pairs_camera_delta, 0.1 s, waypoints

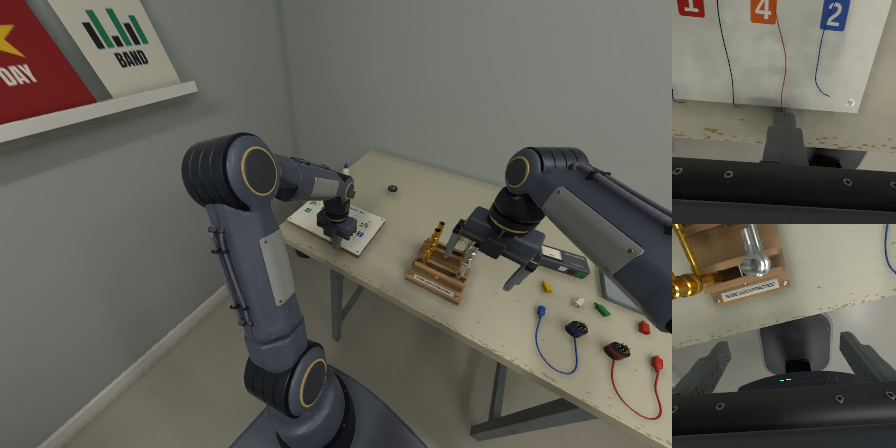R 293 88 486, 0 72 69, 73 47 -49, 110. L 1 66 742, 0 72 69, 83 39 -40, 0. Camera 1455, 0 -72 -69

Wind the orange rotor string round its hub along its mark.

R: position x=+1 y=+0 z=+0 rotation rx=+0.1 ry=+0.0 rz=+0.0 | L: position x=+20 y=-55 z=+58 rotation rx=+0.2 ry=+0.0 rz=+0.2 grip=+3
